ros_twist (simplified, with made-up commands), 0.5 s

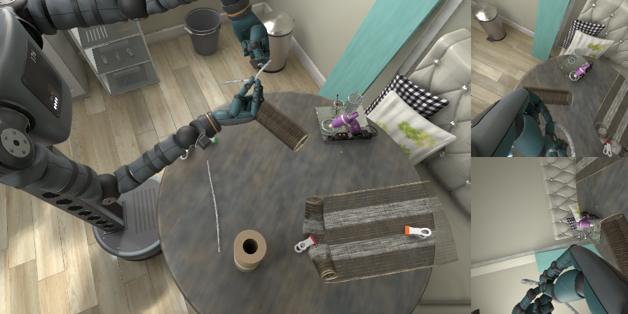R 583 -57 1075, 57 56 60, 82 -32 -48, 0, tips 15 35 126, 24 48 125, 7 51 126, -10 43 56, -22 41 51. L 621 -14 1087, 6 -76 -65, -52 -58 63, 0, tips 17 -38 107, 19 -52 108, 7 -45 62, -10 -43 56, -22 -42 51. Camera 413 -503 1595, 12 44 -89, 97 -26 0

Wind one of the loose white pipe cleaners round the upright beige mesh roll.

right_twist: {linear: {x: 0.000, y: -0.004, z: 0.003}, angular: {x: 0.01, y: -0.04, z: -0.04}}
right_gripper: {position: 0.000}
right_thumb: {thumb_x: 0.000, thumb_y: 0.000, thumb_z: 0.000}
right_index: {index_x: 0.000, index_y: 0.000, index_z: 0.000}
right_middle: {middle_x: 0.000, middle_y: 0.000, middle_z: 0.000}
right_ring: {ring_x: 0.000, ring_y: 0.000, ring_z: 0.000}
right_little: {little_x: 0.000, little_y: 0.000, little_z: 0.000}
left_twist: {linear: {x: -0.001, y: 0.008, z: -0.009}, angular: {x: -0.03, y: 0.07, z: 0.05}}
left_gripper: {position: 0.000}
left_thumb: {thumb_x: 0.000, thumb_y: 0.000, thumb_z: 0.000}
left_index: {index_x: 0.000, index_y: 0.000, index_z: 0.000}
left_middle: {middle_x: 0.000, middle_y: 0.000, middle_z: 0.000}
left_ring: {ring_x: 0.000, ring_y: 0.000, ring_z: 0.000}
left_little: {little_x: 0.000, little_y: 0.000, little_z: 0.000}
